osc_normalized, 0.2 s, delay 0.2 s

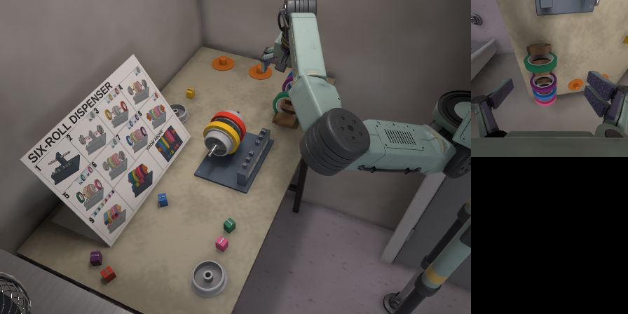R 685 -3 196, 21 -23 -95, 95 26 15, 119. Base. Camera 180 765 864, 45 -49 -74, -74 -67 -1

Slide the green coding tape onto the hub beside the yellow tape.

[0.000, -0.026, -0.180, 0.023, 0.075, 0.024, -0.99, 0.000, 0.000, 0.000]
